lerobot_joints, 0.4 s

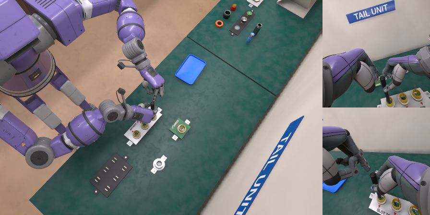R joints 75 6 -72 92 25 -52 90, 485 231 140, -9 69 -72, 99 14 1, 5, tips 15 32 124, 16 59 126, 6 45 64, -11 42 57. L joints 24 72 -10 132 35 -46 66, 479 244 199, 33 -33 -89, -94 -10 -31, 0, tips 21 -44 81, 17 -48 125, 6 -43 75, -10 -40 66. Torso joints 452. Base. Camera 730 -87 1128, -20 32 -93, 78 62 5
{"right_j1.pos": 75.0, "right_j2.pos": 6.5, "right_j3.pos": -72.1, "right_j4.pos": 92.3, "right_j5.pos": 25.3, "right_j6.pos": -51.9, "right_j7.pos": 89.5, "right_grip.pos": 5, "right_thumb_x.pos": 15.4, "right_thumb_y.pos": 31.8, "right_thumb_z.pos": 124.4, "right_index_x.pos": 16.2, "right_index_y.pos": 59.1, "right_index_z.pos": 125.6, "right_middle_x.pos": 6.5, "right_middle_y.pos": 45.0, "right_middle_z.pos": 64.1, "right_ring_x.pos": -10.5, "right_ring_y.pos": 42.5, "right_ring_z.pos": 56.7, "left_j1.pos": 24.1, "left_j2.pos": 72.1, "left_j3.pos": -10.1, "left_j4.pos": 132.1, "left_j5.pos": 34.9, "left_j6.pos": -45.9, "left_j7.pos": 66.3, "left_grip.pos": 0, "left_thumb_x.pos": 20.8, "left_thumb_y.pos": -43.9, "left_thumb_z.pos": 80.5, "left_index_x.pos": 17.1, "left_index_y.pos": -48.3, "left_index_z.pos": 124.7, "left_middle_x.pos": 6.3, "left_middle_y.pos": -43.4, "left_middle_z.pos": 74.7, "left_ring_x.pos": -10.2, "left_ring_y.pos": -40.3, "left_ring_z.pos": 66.4, "t1.pos": 452.2, "forward.pos": 0.0, "left.pos": 0.0, "turn_left.pos": 0.0}

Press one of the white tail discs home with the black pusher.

{"right_j1.pos": 75.3, "right_j2.pos": 6.2, "right_j3.pos": -72.3, "right_j4.pos": 92.0, "right_j5.pos": 25.3, "right_j6.pos": -52.5, "right_j7.pos": 89.4, "right_grip.pos": 0, "right_thumb_x.pos": 15.4, "right_thumb_y.pos": 33.8, "right_thumb_z.pos": 123.4, "right_index_x.pos": 16.1, "right_index_y.pos": 56.2, "right_index_z.pos": 124.5, "right_middle_x.pos": 6.5, "right_middle_y.pos": 43.8, "right_middle_z.pos": 69.4, "right_ring_x.pos": -10.1, "right_ring_y.pos": 40.9, "right_ring_z.pos": 61.8, "left_j1.pos": 26.7, "left_j2.pos": 69.3, "left_j3.pos": -12.4, "left_j4.pos": 132.7, "left_j5.pos": 33.3, "left_j6.pos": -48.5, "left_j7.pos": 65.8, "left_grip.pos": 0, "left_thumb_x.pos": 20.8, "left_thumb_y.pos": -44.0, "left_thumb_z.pos": 80.6, "left_index_x.pos": 16.9, "left_index_y.pos": -48.3, "left_index_z.pos": 125.0, "left_middle_x.pos": 6.2, "left_middle_y.pos": -42.9, "left_middle_z.pos": 75.0, "left_ring_x.pos": -10.2, "left_ring_y.pos": -40.4, "left_ring_z.pos": 66.3, "t1.pos": 452.2, "forward.pos": 0.0, "left.pos": 0.1, "turn_left.pos": 0.0}
